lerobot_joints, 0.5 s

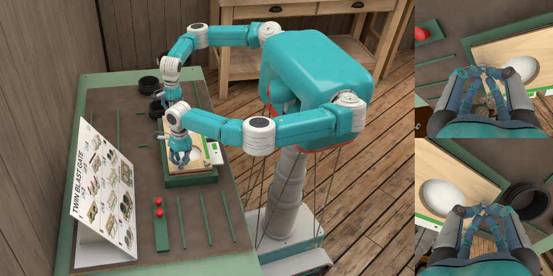R joints 66 52 -59 97 -99 94 -11, 480 -239 121, 0 -1 -100, -39 -92 1, 13, tips 0 -14 123, 13 0 124, 0 13 123, -13 0 123. L joints 91 24 -84 65 -83 80 -12, 533 59 123, -1 0 -100, 36 -93 0, 14, tips 0 14 123, 13 0 123, 0 -14 123, -14 0 123. Torso joints 481. Base. Camera 798 1040 1135, -26 -70 -67, -94 33 2
{"right_j1.pos": 66.1, "right_j2.pos": 52.3, "right_j3.pos": -58.8, "right_j4.pos": 97.3, "right_j5.pos": -99.0, "right_j6.pos": 94.2, "right_j7.pos": -11.4, "right_grip.pos": 11, "right_thumb_x.pos": 0.0, "right_thumb_y.pos": -13.7, "right_thumb_z.pos": 122.9, "right_index_x.pos": 13.2, "right_index_y.pos": 0.0, "right_index_z.pos": 123.6, "right_middle_x.pos": 0.0, "right_middle_y.pos": 13.1, "right_middle_z.pos": 123.4, "right_ring_x.pos": -13.3, "right_ring_y.pos": 0.0, "right_ring_z.pos": 122.9, "left_j1.pos": 90.6, "left_j2.pos": 24.4, "left_j3.pos": -84.4, "left_j4.pos": 65.0, "left_j5.pos": -82.9, "left_j6.pos": 80.4, "left_j7.pos": -11.6, "left_grip.pos": 11, "left_thumb_x.pos": 0.0, "left_thumb_y.pos": 13.9, "left_thumb_z.pos": 123.0, "left_index_x.pos": 13.0, "left_index_y.pos": 0.0, "left_index_z.pos": 123.2, "left_middle_x.pos": 0.0, "left_middle_y.pos": -13.7, "left_middle_z.pos": 122.8, "left_ring_x.pos": -13.5, "left_ring_y.pos": 0.0, "left_ring_z.pos": 123.3, "t1.pos": 480.6, "forward.pos": 0.0, "left.pos": 0.0, "turn_left.pos": 0.0}

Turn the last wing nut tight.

{"right_j1.pos": 68.3, "right_j2.pos": 53.4, "right_j3.pos": -61.6, "right_j4.pos": 97.7, "right_j5.pos": -97.1, "right_j6.pos": 92.4, "right_j7.pos": -73.4, "right_grip.pos": 10, "right_thumb_x.pos": 0.0, "right_thumb_y.pos": -13.7, "right_thumb_z.pos": 122.8, "right_index_x.pos": 13.0, "right_index_y.pos": 0.0, "right_index_z.pos": 123.5, "right_middle_x.pos": 0.0, "right_middle_y.pos": 13.6, "right_middle_z.pos": 123.5, "right_ring_x.pos": -12.9, "right_ring_y.pos": 0.0, "right_ring_z.pos": 122.2, "left_j1.pos": 93.1, "left_j2.pos": 24.7, "left_j3.pos": -88.5, "left_j4.pos": 65.4, "left_j5.pos": -79.3, "left_j6.pos": 78.2, "left_j7.pos": 50.7, "left_grip.pos": 11, "left_thumb_x.pos": 0.0, "left_thumb_y.pos": 13.9, "left_thumb_z.pos": 123.0, "left_index_x.pos": 12.7, "left_index_y.pos": 0.0, "left_index_z.pos": 123.3, "left_middle_x.pos": 0.0, "left_middle_y.pos": -12.9, "left_middle_z.pos": 122.7, "left_ring_x.pos": -13.4, "left_ring_y.pos": 0.0, "left_ring_z.pos": 123.4, "t1.pos": 477.7, "forward.pos": 0.0, "left.pos": 0.0, "turn_left.pos": 0.0}
